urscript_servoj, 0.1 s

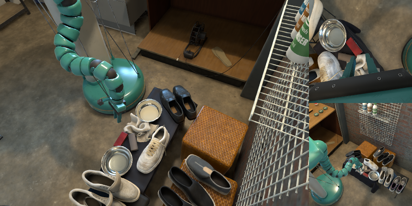R joints 8 -1 30 28 42 -34 -55, 440 -432 157, 0 -34 -94, -89 42 -15, 30. Torso joints 513. Camera 934 -781 1094, -31 47 -83, 88 47 -7
servoj([0.1332, -0.0131, 0.5314, 0.4916, 0.7337, -0.5961, -0.9550])
rq_move(186)
set_torso([0.513])

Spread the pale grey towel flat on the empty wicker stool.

servoj([0.0340, -0.0145, 0.5209, 0.4687, 0.6581, -0.5736, -1.0877])
set_torso([0.512])
